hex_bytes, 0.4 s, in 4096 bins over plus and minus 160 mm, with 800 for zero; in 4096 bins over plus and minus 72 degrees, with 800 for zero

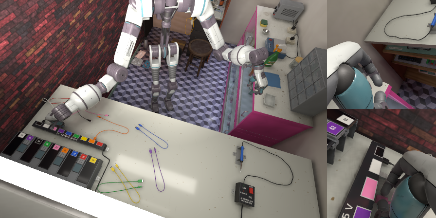R -692 1087 476, -7 99 -8, -91 -3 42, 1, tips 24 43 134, 27 74 135, 8 56 79. L 677 900 690, 1 100 0, -55 1 84, 2, tips 24 -42 133, 27 -75 135, 9 -54 93. Base. Camera 1102, 4 86 50, 100 -5 0

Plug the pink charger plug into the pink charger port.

82D7FD8068077FF800FFF800800800800800800800800800800800800800800800FA7800800800800800800800800800800800800
